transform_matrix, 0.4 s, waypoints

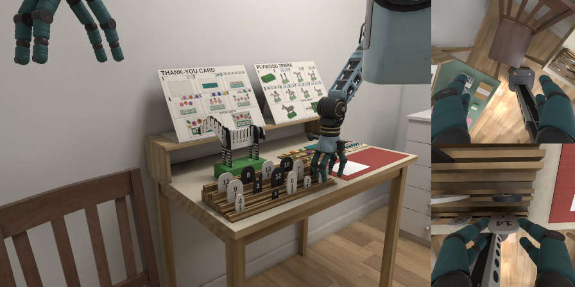R 216 -361 50, 0 0 -100, -52 -85 0, 44, tips 19 -30 132, 19 31 132, -19 37 131, -19 -37 131. L 497 319 447, 0 0 -100, 0 -100 0, 112, tips 19 66 131, 19 -66 131, -19 -66 131, -19 66 131. Base. Camera 107 634 427, 45 -85 -26, -89 -45 -4
right matrix: 0.852 -0.524 0.000 0.216 -0.524 -0.852 -0.002 -0.361 0.001 0.001 -1.000 0.050; gripper: 0.044; thumb: 0.019 -0.030 0.132; index: 0.019 0.031 0.132; middle: -0.019 0.037 0.131; ring: -0.019 -0.037 0.131
left matrix: 1.000 0.001 -0.003 0.497 0.001 -1.000 -0.001 0.319 -0.003 0.001 -1.000 0.447; gripper: 0.112; thumb: 0.019 0.066 0.131; index: 0.019 -0.066 0.131; middle: -0.019 -0.066 0.131; ring: -0.019 0.066 0.131
base: 0.000 0.000 0.000

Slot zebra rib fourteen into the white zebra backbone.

right matrix: 0.921 -0.389 0.000 0.227 -0.389 -0.921 -0.001 -0.365 0.000 0.001 -1.000 0.120; gripper: 0.030; thumb: 0.019 -0.023 0.131; index: 0.019 0.023 0.130
left matrix: 1.000 0.001 -0.003 0.497 0.001 -1.000 -0.002 0.319 -0.003 0.002 -1.000 0.447
